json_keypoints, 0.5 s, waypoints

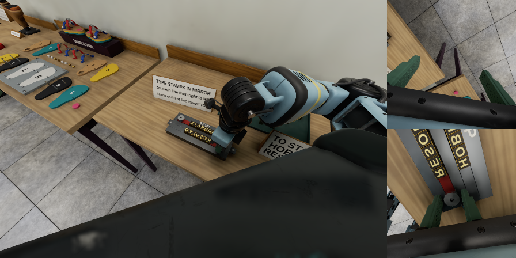R 346 -175 41, 0 1 -100, 57 -82 -1, 35. L 419 285 313, 0 0 -100, 0 100 0, 110. Base. Head -17 56. Camera 181 -21 439, 53 -17 -83, -30 -95 0
{"right": {"points": [345.0, -176.0, 161.2, 329.9, -152.2, 41.4, 361.2, -197.4, 41.1]}, "left": {"points": [419.0, 284.5, 433.2, 418.6, 349.8, 313.3, 418.7, 219.8, 313.1]}, "base": [0.0, 0.0, 0.000], "head": [-0.303, 0.977]}

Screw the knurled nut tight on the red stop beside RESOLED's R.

{"right": {"points": [344.6, -175.9, 161.2, 318.3, -178.5, 41.0, 372.2, -170.7, 41.4]}, "left": {"points": [419.1, 284.4, 432.9, 418.6, 349.6, 313.0, 418.8, 219.6, 312.8]}, "base": [0.0, 0.1, 0.000], "head": [-0.304, 0.976]}
